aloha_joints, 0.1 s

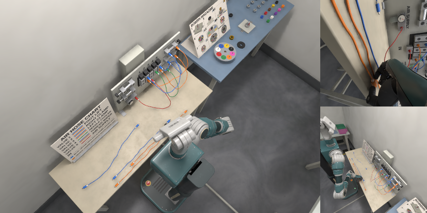R joints -24 43 -49 119 -46 -86 57, 225 -247 1, 1 -64 -77, 100 -1 2, 8, tips 17 30 106, 18 63 107, 6 43 74, -10 40 66, -21 39 59. Torso joints 783. Base. Camera -30 269 1702, 23 -31 -92, -73 -68 4
[-0.425, 0.749, -0.854, 2.074, -0.809, -1.496, 1.002, 0.09, 0.017, 0.030, 0.106, 0.018, 0.063, 0.107, 0.006, 0.043, 0.074, -0.010, 0.040, 0.066, -0.021, 0.039, 0.059, 0.783, 0.000, 0.000, 0.000]

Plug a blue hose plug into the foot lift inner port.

[-0.425, 0.753, -0.851, 2.072, -0.798, -1.492, 1.000, 0.02, 0.017, 0.035, 0.106, 0.018, 0.059, 0.108, 0.006, 0.043, 0.073, -0.010, 0.040, 0.066, -0.022, 0.040, 0.059, 0.783, 0.000, 0.000, 0.000]
